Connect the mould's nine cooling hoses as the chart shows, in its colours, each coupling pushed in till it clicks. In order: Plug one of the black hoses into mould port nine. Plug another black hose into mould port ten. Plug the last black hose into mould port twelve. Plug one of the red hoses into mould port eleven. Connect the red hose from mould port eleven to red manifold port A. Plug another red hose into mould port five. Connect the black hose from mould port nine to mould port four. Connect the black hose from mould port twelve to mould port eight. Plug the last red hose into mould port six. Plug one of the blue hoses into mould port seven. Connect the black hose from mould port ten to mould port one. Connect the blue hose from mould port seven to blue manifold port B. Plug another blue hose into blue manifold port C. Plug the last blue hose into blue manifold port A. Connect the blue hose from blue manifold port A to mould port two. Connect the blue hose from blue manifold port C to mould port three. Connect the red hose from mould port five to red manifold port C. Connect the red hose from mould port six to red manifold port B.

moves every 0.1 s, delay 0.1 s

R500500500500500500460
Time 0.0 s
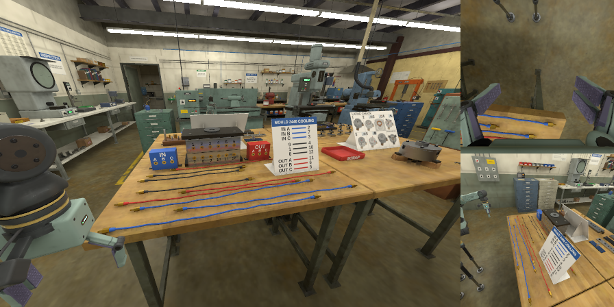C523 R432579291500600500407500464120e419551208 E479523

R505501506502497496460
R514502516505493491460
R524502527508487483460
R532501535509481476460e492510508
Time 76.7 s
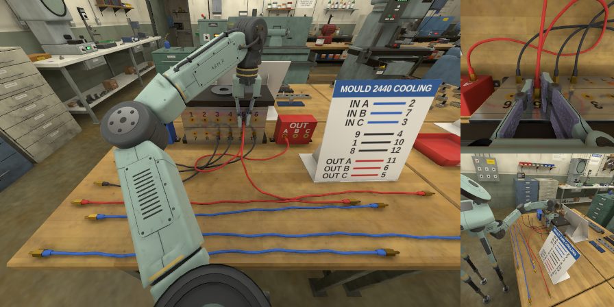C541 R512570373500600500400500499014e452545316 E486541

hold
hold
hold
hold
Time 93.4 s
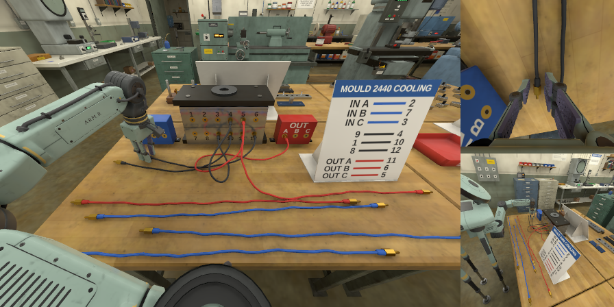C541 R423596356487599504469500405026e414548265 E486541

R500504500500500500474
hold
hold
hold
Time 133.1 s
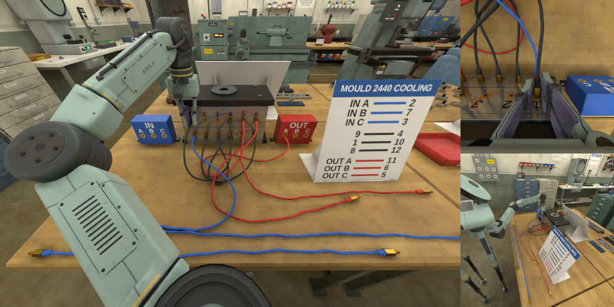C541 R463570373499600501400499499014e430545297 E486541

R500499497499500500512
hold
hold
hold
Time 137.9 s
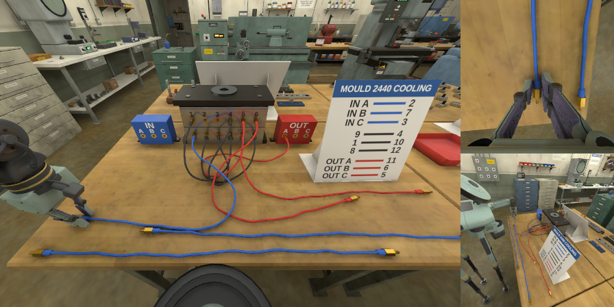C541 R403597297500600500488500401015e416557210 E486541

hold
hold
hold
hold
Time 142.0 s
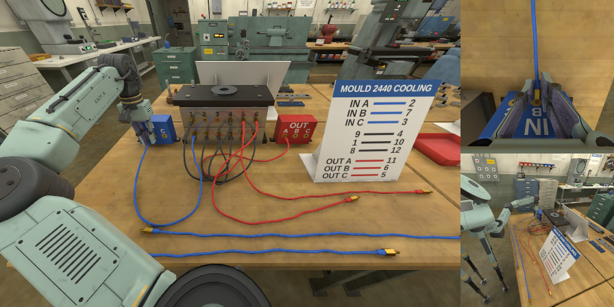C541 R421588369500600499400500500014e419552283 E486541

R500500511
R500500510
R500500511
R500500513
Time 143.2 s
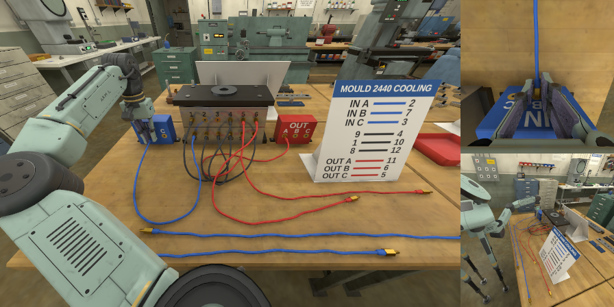C541 R421588373500600500400500499014e420552286 E486541

hold
hold
R500500499500500500512
hold
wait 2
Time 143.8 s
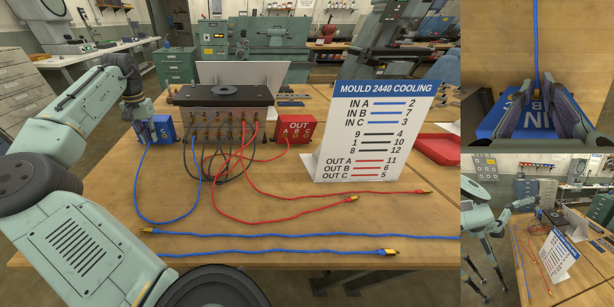C541 R421588372500600500400500499024e420552286 E486541

hold
hold
R500494497e501493497
R500484491
R501473483500499500500
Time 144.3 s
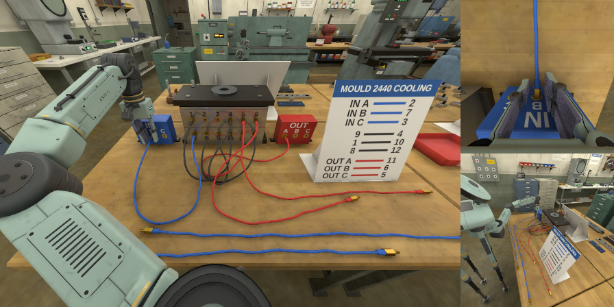C541 R421587372500600500400500499026e420551285 E486541

R501465476500498499500
R504467470500494499500
R509478465500488500500e494484469
R512490465499484500500
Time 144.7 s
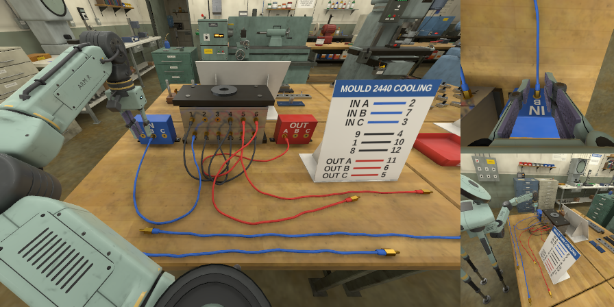C541 R422574362500600500400500495026e419546278 E486541

R513499467499482499500
R513503469500481499500
R513505469500481499500e495495469
R513504470499481499500e498493470
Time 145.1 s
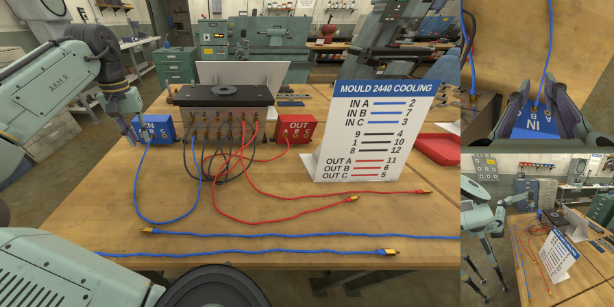C541 R427572348500600501405500470026e416542263 E486541

R513504470499481499500e498494471
R513504470499482499500
R514504470499482499500e496505475
R514505469500481500500e495510476
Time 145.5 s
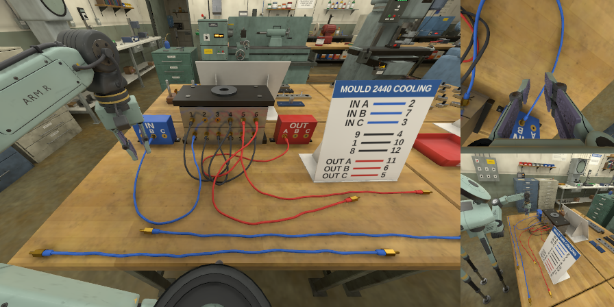C541 R433574335500600500416500445026e415540251 E486541

R513505470500481500500e498505474
R513504470499482499500e499503475
R513504470499482499500e500503475
R513504470500481499500
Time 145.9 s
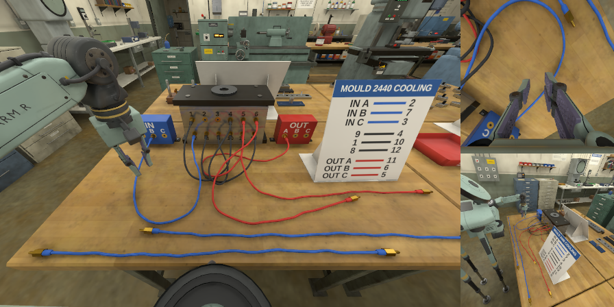C541 R439576322499600500435500424026e414542239 E486541

R513504469500481499500e502504473
R513504470499482499500
R513504470499482499500
R514504470500482499500
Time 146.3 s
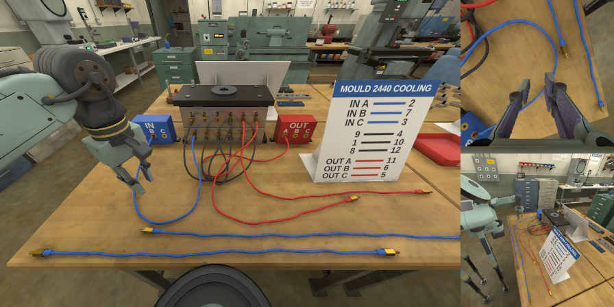C541 R444578309500600500458500409026e415543227 E486541

R514504469500481499500e507504471
R513505470499482500500e507504473
R512506471499482500500e511501471
R510511477499485499500e511500474
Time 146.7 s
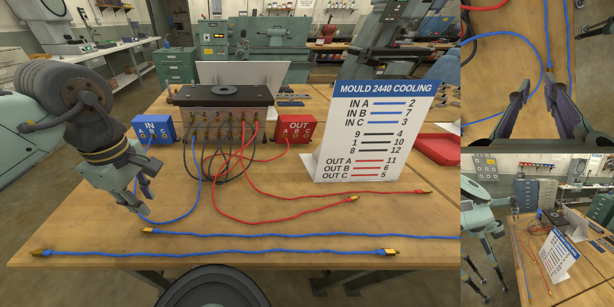C541 R450579296499600500483500401026e419544215 E486541

R506518486500492499500e505506484
R502518495500497499500
R501510499
hold
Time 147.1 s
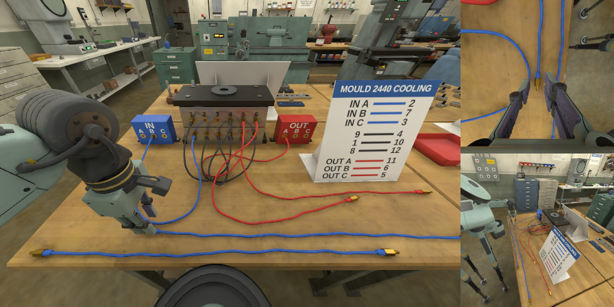C541 R453586289500600500498500400026e421546207 E486541

hold
hold
R508506498500502500486
R515512497500504500500
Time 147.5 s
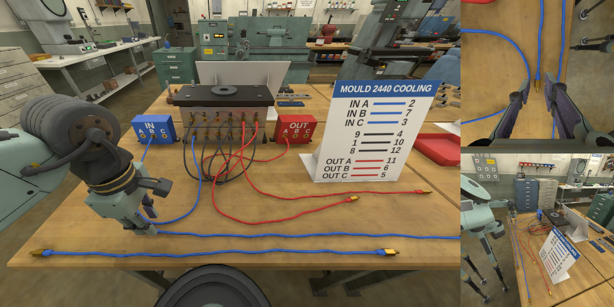C541 R454587289500600500498500400026e421546207 E486541

R515517497500504500500
R510519498
R505520499500501500500
R501517500500501500516
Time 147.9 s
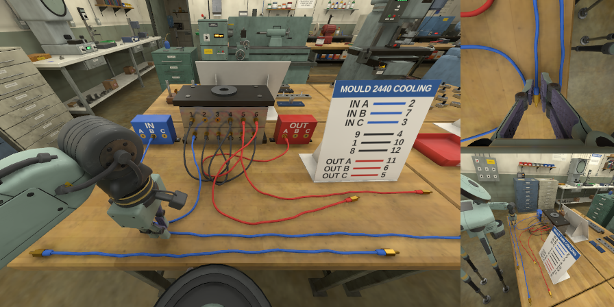C541 R459594288500600500494500400012e420547208 E486541

R500510500
hold
R500502499
hold
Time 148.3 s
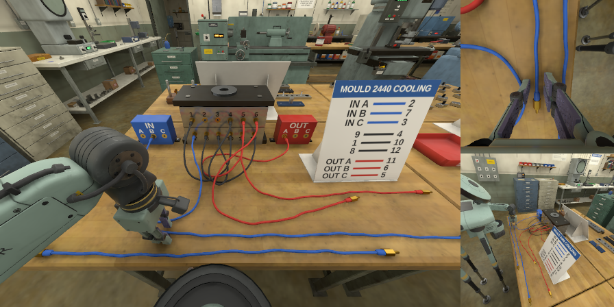C541 R459598288500600500493500400028e419549208 E486541

hold
R499502499
R494502501
R488501502
R484501502
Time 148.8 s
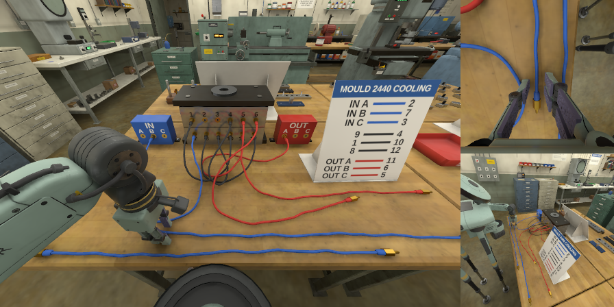C541 R458597288500600500493500400028e419550208 E486541

R485501501
R490501500
hold
hold
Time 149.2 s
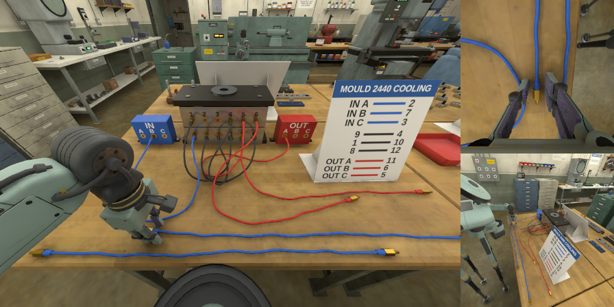C541 R453597289500600500493500400028e419552206 E486541

hold
R499501501
R499501502500500500490
R499501502500500500472
R499501501
hold
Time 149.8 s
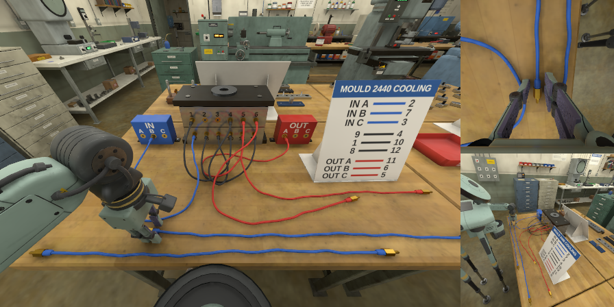C541 R453597289500600500493500400024e419552207 E486541

hold
hold
hold
hold
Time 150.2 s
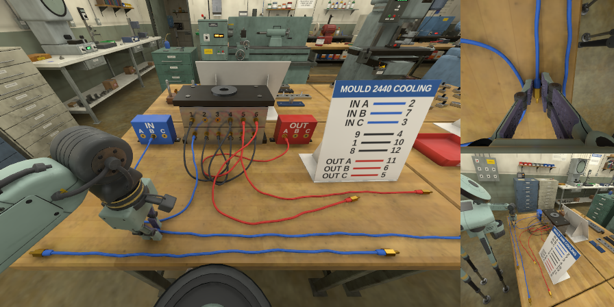C541 R453598289500600500493500400014e419552206 E486541

hold
hold
R500488500e503493500
R500474501500501500500e505486502
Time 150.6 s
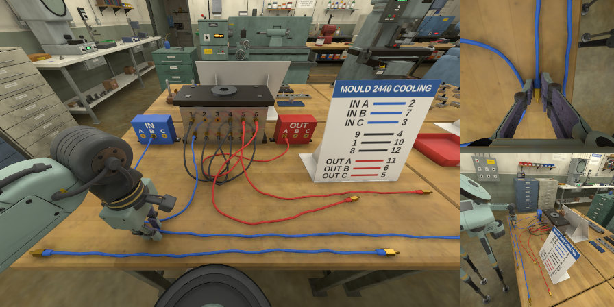C541 R453597289500600500493500400014e419552206 E486541

R498462507500504500500
R496459514500508500500
R494469522500513500500
R492481528500517500500
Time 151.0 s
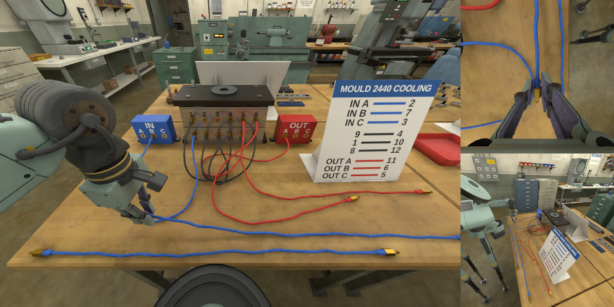C541 R452581293500600500485500401014e420546210 E486541

R491489532500520500500
R491491533500520500500
R491493532500519501500e492500534
R491493531500519501500e494500533
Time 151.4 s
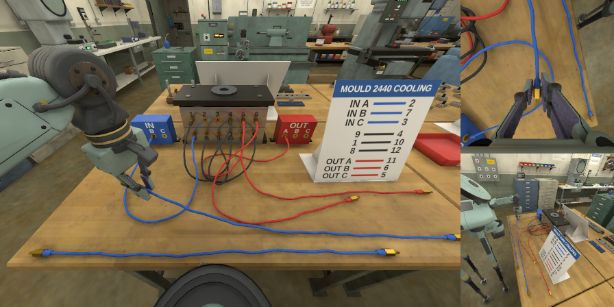C541 R448576306501600499458500409014e415545226 E486541

R491493531501519501500e495502533
R491493532501520500500e496503533
R492493532501520500500
R492492532501519500500
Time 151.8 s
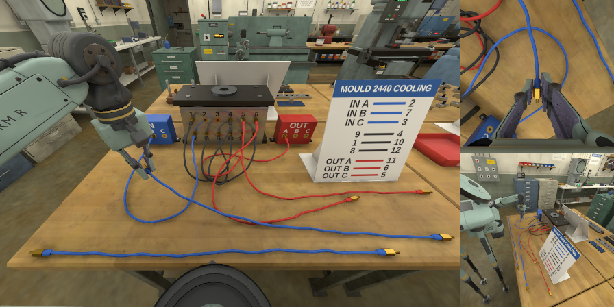C541 R444573320501600499433500425014e412546240 E486541

R491493531500519501500e505491525
R491493531500519501500e508486523
R491492531501519501500e506493525
R491492531501519500500e504500529
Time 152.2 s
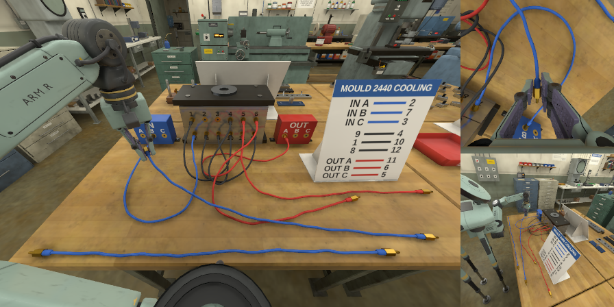C541 R440570333500600499415500447014e414543253 E486541

R491493531501519500500e504502530
R492493531501519501500e506502530
R492493531501519501500e508501530
R491494531500519501500e509500529
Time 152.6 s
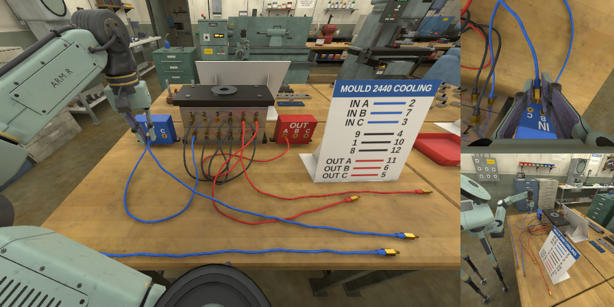C541 R436567347500600500404500473014e416543266 E486541

R492502531500517501500e508503527
R494511529501514500500e506507524
R496521523501510500500e502512516
R497528517501505500500e499508506
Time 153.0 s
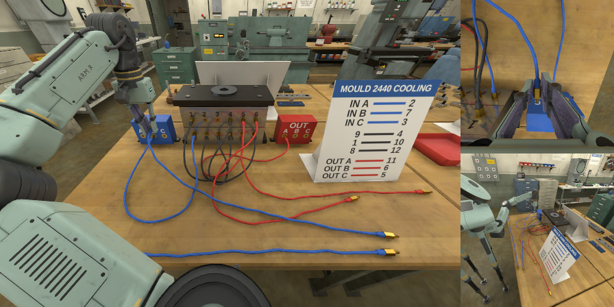C541 R433569359501600499400501497014e419545278 E486541

R499532513501502501500e498504500
R500532510e497506500
R500530508e496511502
R499525507e497511504
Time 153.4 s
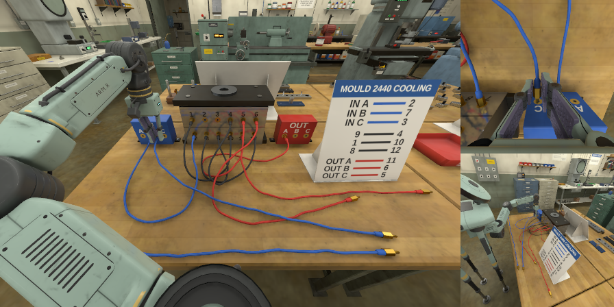C541 R433582365499600500400499500014e419548280 E486541

R500514504
hold
R500499500
hold
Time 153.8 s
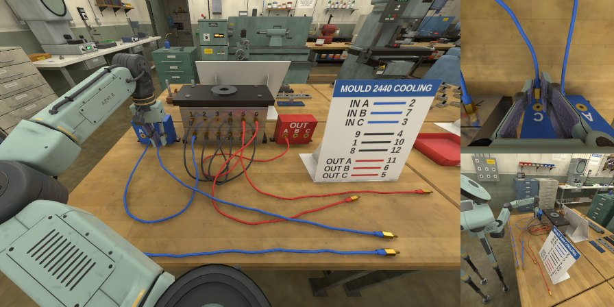C541 R433587366500600500400500500014e418551280 E486541

R500500501
R499501504499500500500
R498501508
R498501509
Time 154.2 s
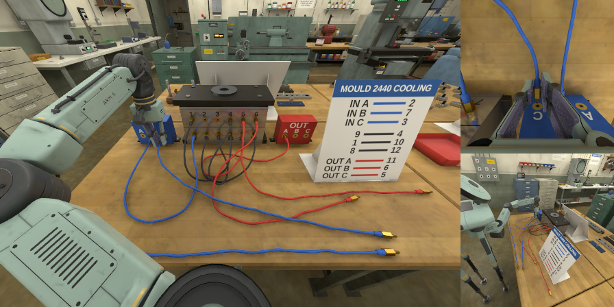C541 R432588367500600499400500499014e418552281 E486541

R499500509
R500500509
R500500509
R500500510
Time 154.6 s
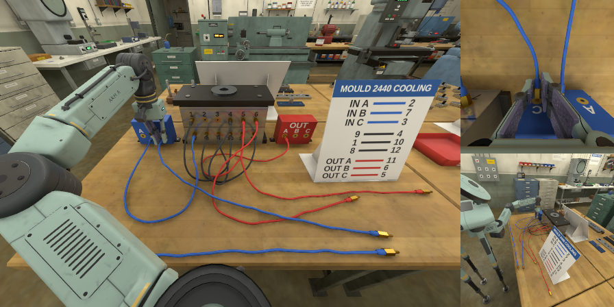C541 R432588371500600498400500500014e420552286 E486541

R500500510
R499500512
R499500513
R500500511
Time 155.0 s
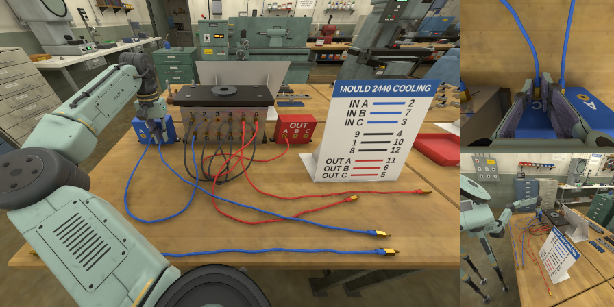C541 R432588373500600497400500499015e422552289 E486541

R500500509
R500500505
R500500502
R500500500
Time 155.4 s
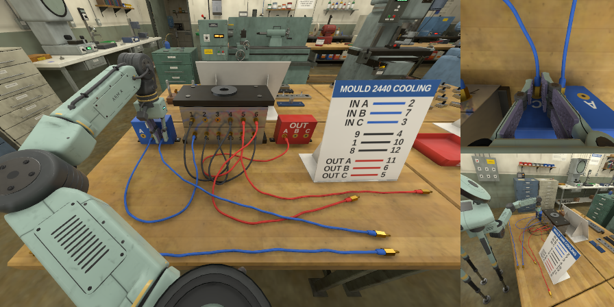C541 R432588373500600499400500499014e421553288 E486541

R500500499
hold
hold
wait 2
R500500498
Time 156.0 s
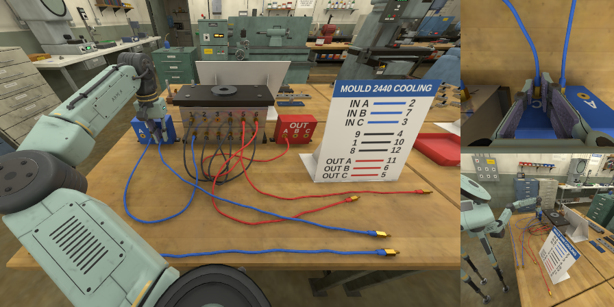C541 R432588373500600500400500499014e421552287 E486541

hold
hold
R500500498499500499510
R500500498499500499508
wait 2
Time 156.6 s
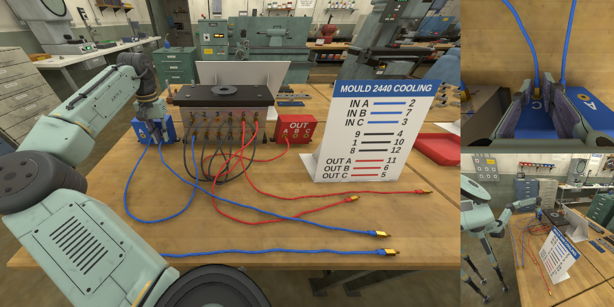C541 R432588373501600499400501499022e421553287 E486541

hold
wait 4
R500500501
hold
hold
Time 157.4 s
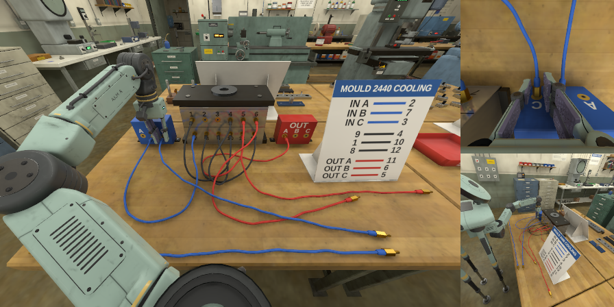C541 R432588373501600499400501499022e421553287 E486541

hold
R500500498501500501500
R500501497501500501478e498497494
hold
hold
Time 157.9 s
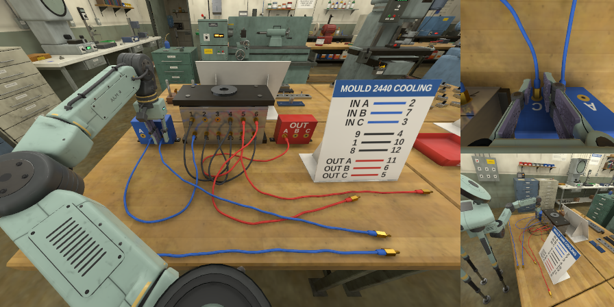C541 R432588372500600500400500499020e420552286 E486541

R500500500
hold
hold
hold
